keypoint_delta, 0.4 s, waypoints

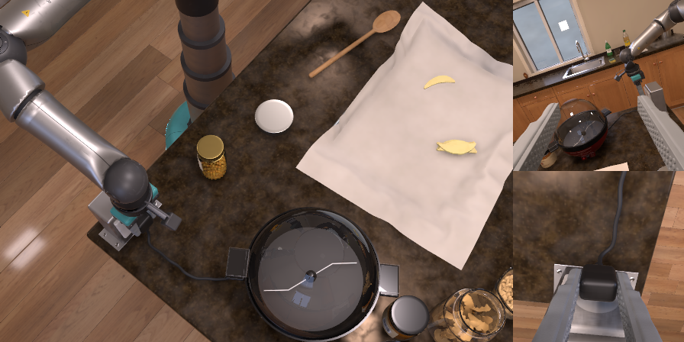R -229 1010 352, -8 100 5, -60 0 -80, 35. L 232 678 736, -60 7 -80, -77 23 60, 80. Camera 1101, -1 91 41, 100 1 0

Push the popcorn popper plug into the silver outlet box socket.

R489502509486498500497498515 L499500501500500501500500501
